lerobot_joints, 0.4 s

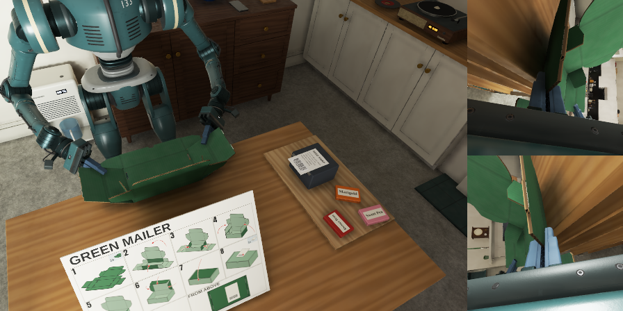R joints -21 29 -5 116 68 -30 19, 414 -180 858, 74 57 -36, -1 -51 -86, 2. L joints -17 32 -6 112 77 -32 14, 428 186 858, 69 -62 -36, -2 -51 86, 2. Torso joints 436. Base. Camera 1191 -119 1688, -59 33 -74, 45 89 4
{"right_j1.pos": -21.0, "right_j2.pos": 28.7, "right_j3.pos": -5.1, "right_j4.pos": 116.3, "right_j5.pos": 67.8, "right_j6.pos": -29.8, "right_j7.pos": 19.4, "right_grip.pos": 2, "left_j1.pos": -16.7, "left_j2.pos": 32.0, "left_j3.pos": -6.1, "left_j4.pos": 112.3, "left_j5.pos": 76.5, "left_j6.pos": -32.3, "left_j7.pos": 13.7, "left_grip.pos": 2, "t1.pos": 435.6, "forward.pos": 0.0, "left.pos": 0.0, "turn_left.pos": 0.0}

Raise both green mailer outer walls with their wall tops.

{"right_j1.pos": -12.3, "right_j2.pos": 21.5, "right_j3.pos": -9.2, "right_j4.pos": 124.9, "right_j5.pos": 29.1, "right_j6.pos": -52.6, "right_j7.pos": 35.0, "right_grip.pos": 0, "left_j1.pos": -9.2, "left_j2.pos": 26.0, "left_j3.pos": -11.2, "left_j4.pos": 122.8, "left_j5.pos": 32.5, "left_j6.pos": -51.7, "left_j7.pos": 35.8, "left_grip.pos": 0, "t1.pos": 435.7, "forward.pos": 0.2, "left.pos": 0.0, "turn_left.pos": 0.0}
